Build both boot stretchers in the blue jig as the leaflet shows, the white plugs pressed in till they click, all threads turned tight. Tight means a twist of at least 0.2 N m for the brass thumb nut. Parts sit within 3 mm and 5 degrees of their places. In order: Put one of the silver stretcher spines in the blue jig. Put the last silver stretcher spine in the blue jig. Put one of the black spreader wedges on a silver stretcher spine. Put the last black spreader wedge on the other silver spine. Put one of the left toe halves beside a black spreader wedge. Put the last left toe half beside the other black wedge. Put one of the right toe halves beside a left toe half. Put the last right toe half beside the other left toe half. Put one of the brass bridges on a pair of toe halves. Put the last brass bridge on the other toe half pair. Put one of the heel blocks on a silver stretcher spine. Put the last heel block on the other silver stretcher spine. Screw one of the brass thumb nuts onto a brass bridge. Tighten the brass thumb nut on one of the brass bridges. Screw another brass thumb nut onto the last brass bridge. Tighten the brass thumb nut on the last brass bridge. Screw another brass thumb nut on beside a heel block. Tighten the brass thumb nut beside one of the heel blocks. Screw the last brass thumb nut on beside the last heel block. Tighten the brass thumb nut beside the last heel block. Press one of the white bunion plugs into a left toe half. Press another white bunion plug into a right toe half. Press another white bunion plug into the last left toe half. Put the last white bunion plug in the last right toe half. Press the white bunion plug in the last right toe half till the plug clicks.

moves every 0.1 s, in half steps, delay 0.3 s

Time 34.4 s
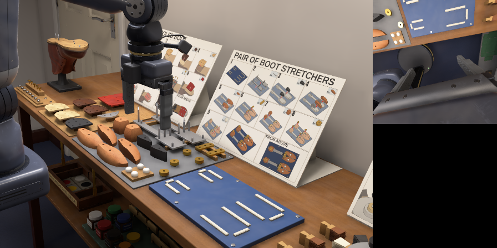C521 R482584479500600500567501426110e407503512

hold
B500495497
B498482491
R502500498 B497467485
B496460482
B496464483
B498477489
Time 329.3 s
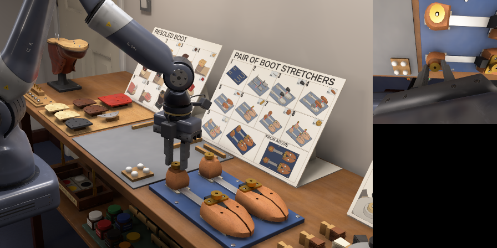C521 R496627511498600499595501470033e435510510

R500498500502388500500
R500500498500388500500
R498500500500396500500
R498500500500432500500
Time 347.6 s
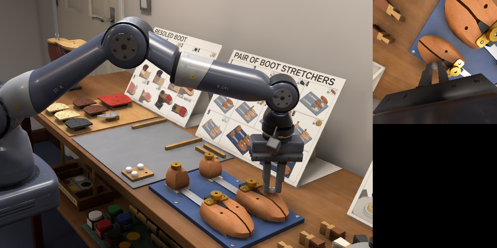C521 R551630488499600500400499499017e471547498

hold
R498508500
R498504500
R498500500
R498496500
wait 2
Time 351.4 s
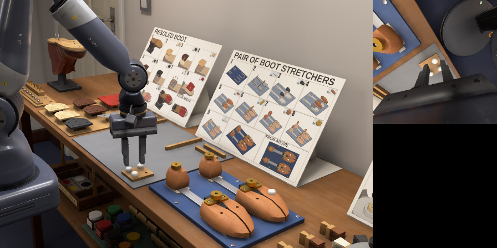C521 R469633524499600500406499467030e422504515

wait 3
R502500500
hold
hold
R500500498
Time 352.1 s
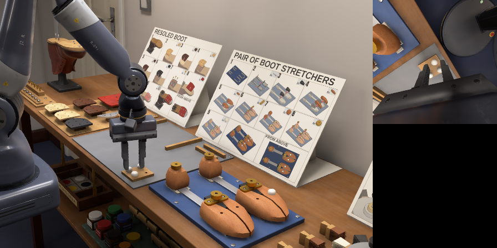C521 R469633524499600500406499467030e423504515

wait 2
R498504500500502500500
R498508500500506500500
R500516498500508500500
R500520498500506498500
R500518500
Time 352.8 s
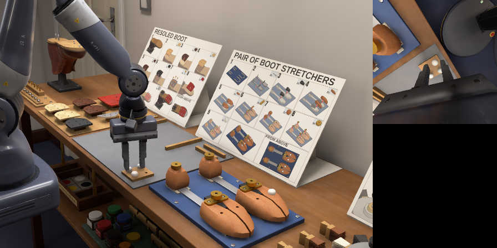C521 R469634524499600500405499468030e424505515

R500512500500502500500
R500508500
hold
hold
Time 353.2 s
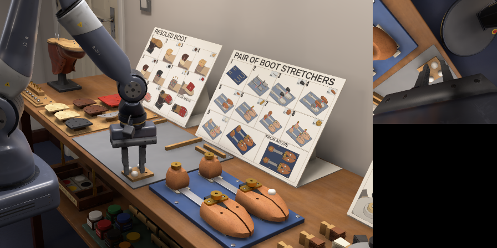C521 R469638524500600500404500472030e427506516

R500498498500500500470
hold
hold
hold
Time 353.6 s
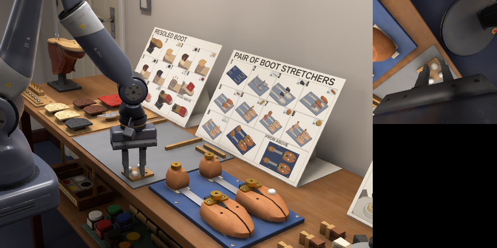C521 R469639524499600500404499472030e428506516

hold
hold
R500484500
R502464500
R512440498
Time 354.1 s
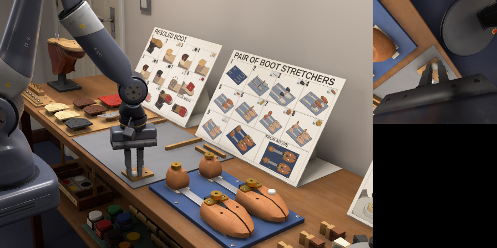C521 R469639523499600500404499472016e428506516

R525424494
R555432489
R585450486
R602476481
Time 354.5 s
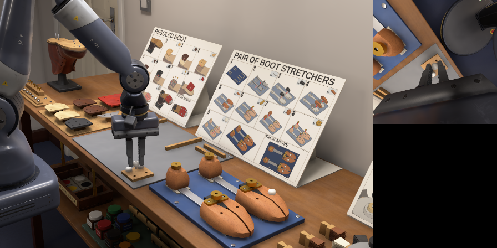C521 R473625523500600500404500472016e419503514

R606494476
R607502470
R604504465
R598504455
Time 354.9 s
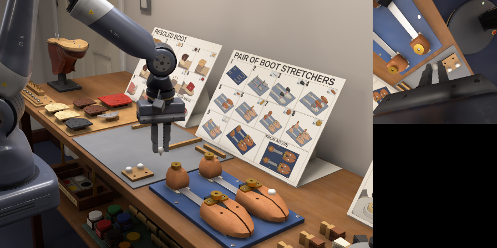C521 R495621518499600500404499472016e428506513

R595504448
R591504438
R584504431
R577502424
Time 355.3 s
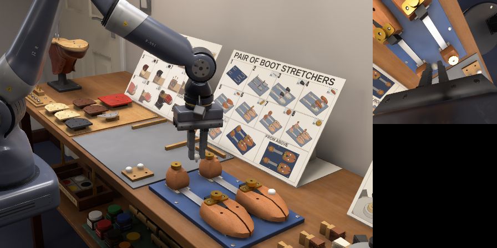C521 R514622510499600500404499472016e444515509

R572504421
R570508421
R563512429
R546514446
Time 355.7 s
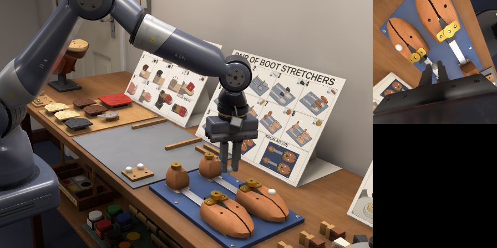C521 R531623493499600500404499472016e456526502

R527516469
R512510488
R502502498500500500500
hold
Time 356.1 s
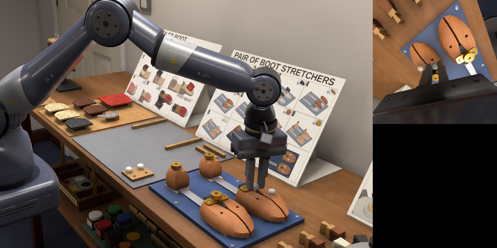C521 R542627481499600500404499472016e464537496

hold
hold
hold
R496498501
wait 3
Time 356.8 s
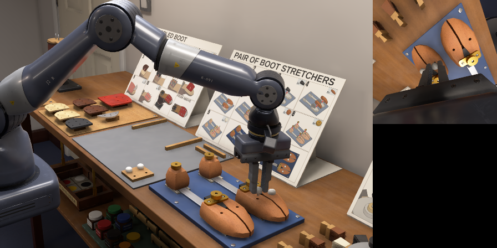C521 R542627481499600500404499472016e465537495

R498502502
R500506502
R500508502
R500508502
R498506500
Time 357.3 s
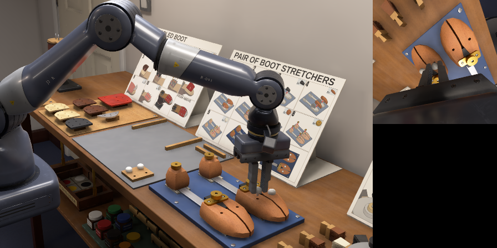C521 R542627482499600500404499472016e465537496

R498506500
hold
hold
hold
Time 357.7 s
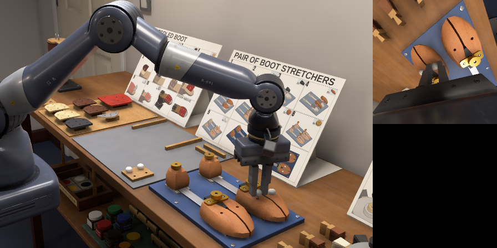C521 R542629482499600500404499472016e465538496

R498504500
R498508500
R498512500
R498516500
R498518502
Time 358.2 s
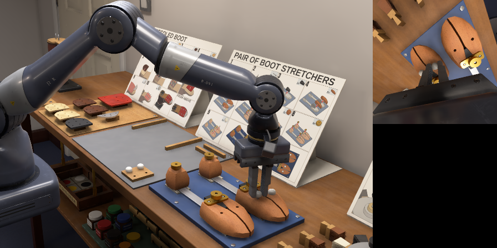C521 R542629482499600500404499472016e465538496

R498520502500500502500
hold
hold
R498506500
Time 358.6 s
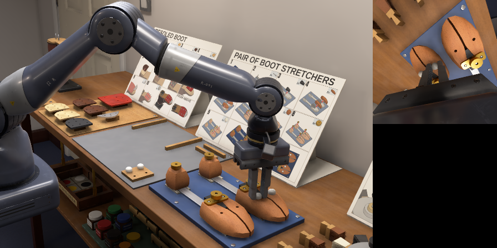C521 R542631482499600500404499472016e466539495

R498504500
R498500500
R498496500
hold
hold
R498496500500500500510
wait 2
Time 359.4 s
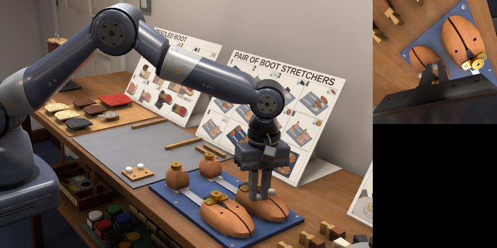C521 R542631482498600500404498472016e466539495

hold
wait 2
R496484503
R491468506
R469458523500498500500
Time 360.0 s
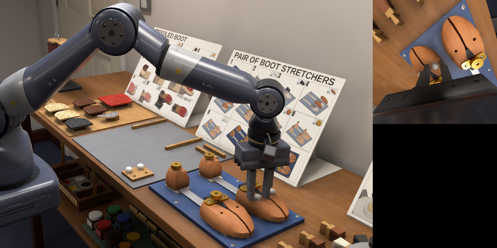C521 R542631482498600500404498472026e466539495

R442462542500496500500
R422472557500490498500
R413486563500484500500
R412496565500482500500
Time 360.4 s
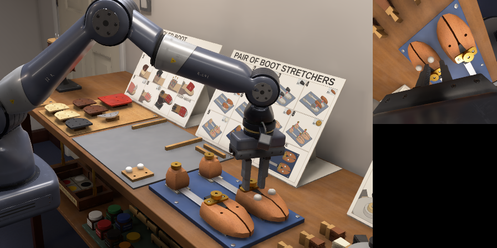C521 R536624486498600500404498471026e460531498

R413498563500486500500
R413498563500488500500
R413500563502488500500
R411500563502486502500
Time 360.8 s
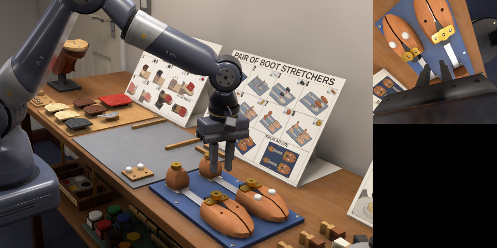C521 R515622502499600500409499459026e446517505

R411498563500486502500
R412498565500488500500
R413500565500488500500
R413504565502484500500
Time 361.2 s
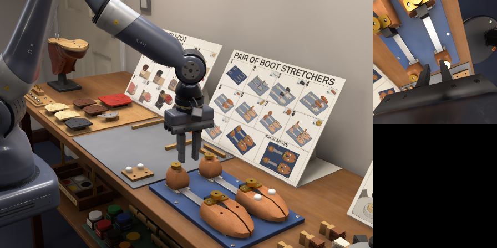C521 R497622516499600500413499450026e433509511

R417510560502482500500
R424530555500488502500
R439550547500494502500
R464552526
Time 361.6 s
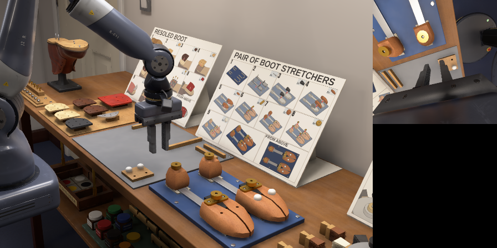C521 R480623528500600500419500441026e421504516

R486540511
R498520502
R500506500
hold
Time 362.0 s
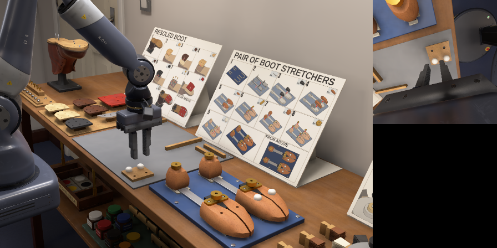C521 R471633535499600500420499439026e424505520

hold
hold
hold
R502500498
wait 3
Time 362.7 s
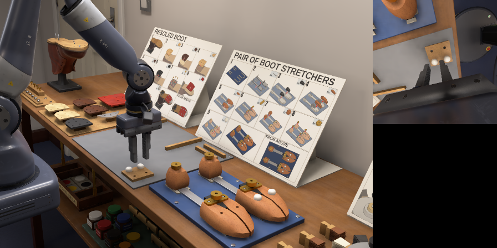C521 R472634535499600500420499439026e425506520

R500504498500502500500
R500510498500504500500
R500516498
R500520500500502500500
R500518500
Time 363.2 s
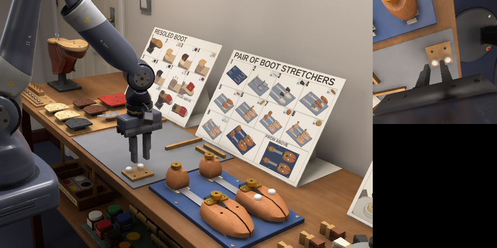C521 R472635535499600500420499441026e426506520

R500514500
hold
hold
R498498498502502500474
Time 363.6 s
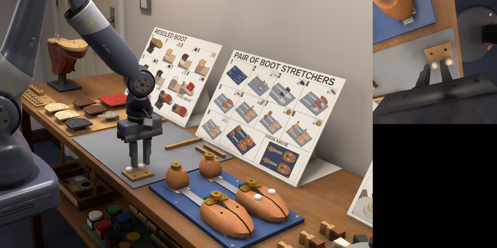C521 R472638535499600500419499441026e429508521

hold
R500500500500500500500
hold
hold
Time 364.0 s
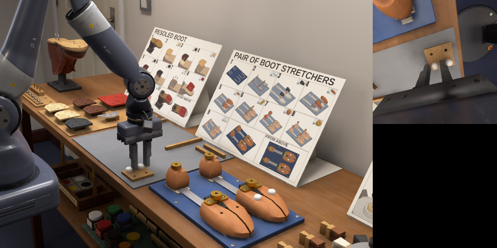C521 R472639535499600501418500442018e429508521

hold
R500484498
R502466498
R515442493
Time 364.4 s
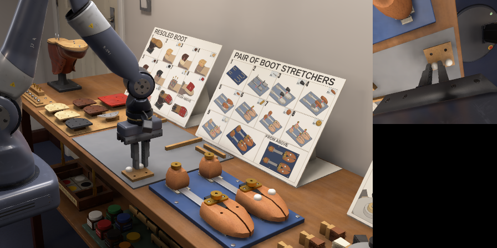C521 R472638535499600500419499442016e429508521

R534430486
R562440473
R585462464
R598480457
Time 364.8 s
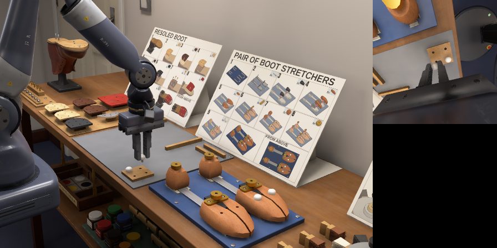C521 R475628533499600501419500442016e422504518

R597492451
R594498442
R586498433
R579498424
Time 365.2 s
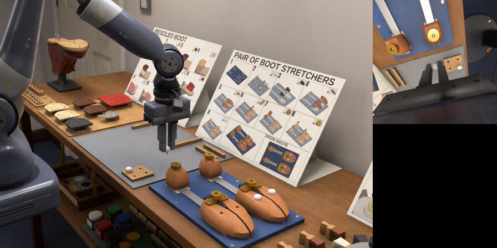C521 R495622524499600501419499442016e432508515

R569498418
R558498411
R551498406
R548498401
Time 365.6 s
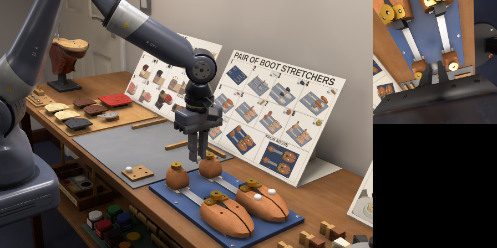C521 R513622508499600501419500442016e443515508

R546498399
R542504402
R538510413
R528518437
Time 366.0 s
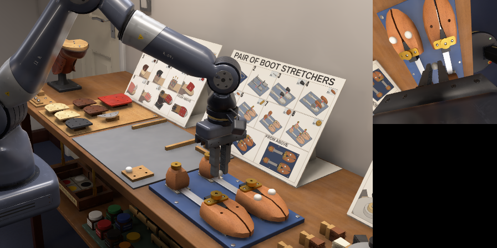C521 R525622485499600501419500442016e451521499

R514522465
R504514487
hold
hold
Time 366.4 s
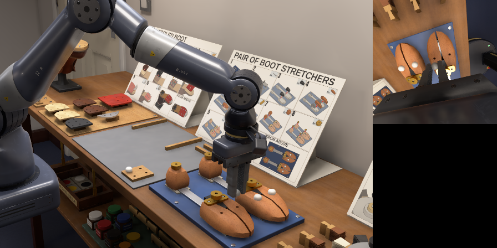C521 R530626473499600501419500442016e457529492

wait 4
R498498502
hold
hold
hold
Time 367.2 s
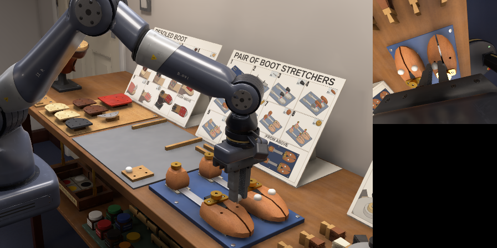C521 R530626473499600501419500442016e457529492

R498504500498500500500
R498508500
R500508500
R500508498
R500508498
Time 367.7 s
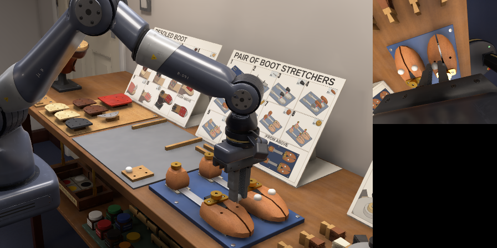C521 R530627473499600500419499442016e457529492

R498506500
hold
hold
R498506500
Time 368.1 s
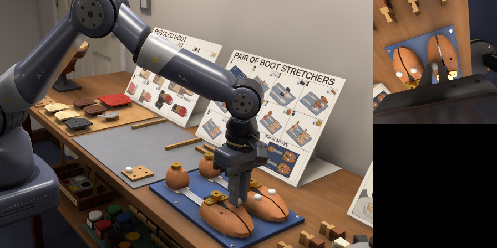C521 R530629473499600500419499442016e458530492

R498510500
R498514500
R498518500
R498518500
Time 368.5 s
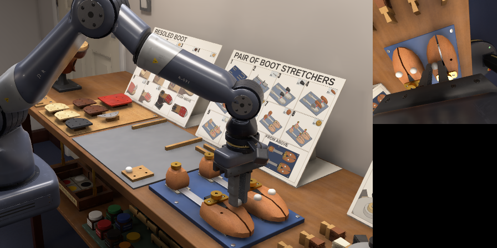C521 R530630473499600500419499442016e458530492

R498520500500500500500
R498520500
hold
hold
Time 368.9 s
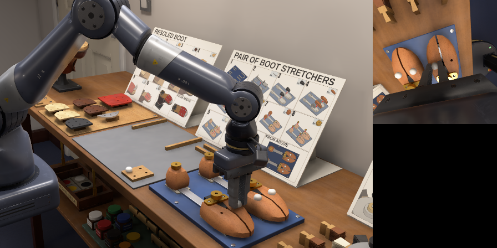C521 R530631473500600500419500442016e458530491

R498508500
R498504500
R498500500
R498498500
R498496500
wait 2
R498496500500500500510
hold
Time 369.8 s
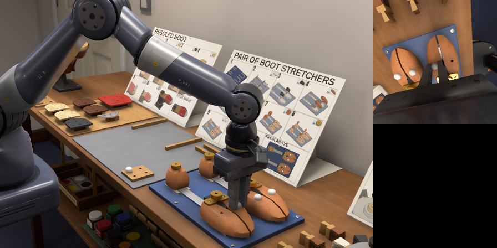C521 R530631473499600500419499442016e459531492

R498498500
hold
hold
hold
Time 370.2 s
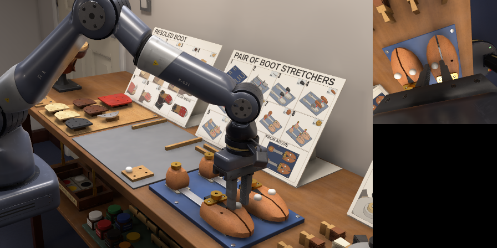C521 R530631473499600500419499442026e458530492

R498482502
R493466505500500500503
R473452523
R448450543
R429460560500502500500
R420482568500504500500
R416494571500504500500
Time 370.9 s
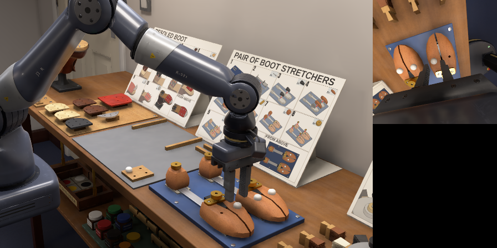C521 R526623476499600500419499442029e452523495

R416498571500504500500
R414500571
R415500573502504500500
R416498571
